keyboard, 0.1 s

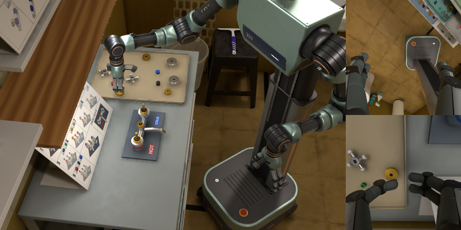R -241 1309 1284, 0 100 0, -8 0 -100, 17, tips 0 -18 129, 12 17 131, -12 17 131. L 350 1348 852, 0 100 2, -48 -2 88, 126, tips 0 75 145, 12 -74 147, -12 -74 147. Base. Camera 2244, 0 76 65, 100 1 0

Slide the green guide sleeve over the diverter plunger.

R> a7 f6 w21 e8 x1
